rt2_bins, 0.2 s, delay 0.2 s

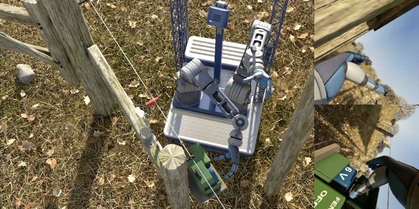R 715 153 970, 63 -62 -46, 70 71 0, 81, tips 12 -9 104, 18 86 105, 3 85 105, -10 85 102. L 493 225 1357, 83 -33 45, -33 -94 -8, 81, tips 13 10 103, 18 -89 104, 3 -89 105, -11 -90 102. Camera 1373 213 2888, -42 -20 -89, -27 96 -9

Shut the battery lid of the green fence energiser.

0 139 121 159 130 130 128 2 128 128 128 128 128 128 128 128 128 128 128 128 128 128 128 128 128 128 0 128 128 128 128 128 128 128 128 128 128 128 128
